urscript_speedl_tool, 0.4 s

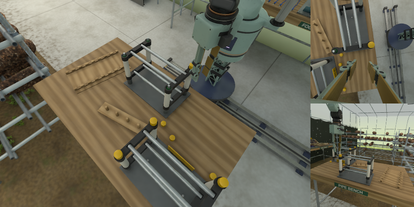R 198 493 462, 2 100 -2, 88 -1 48, 48. Camera 777, 1 85 53, 100 -1 0

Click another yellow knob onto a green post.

speedl(in_tool([-0.234, -0.069, 0.119, 0.05, -0.10, 0.84]), a=5)
rq_move(186)
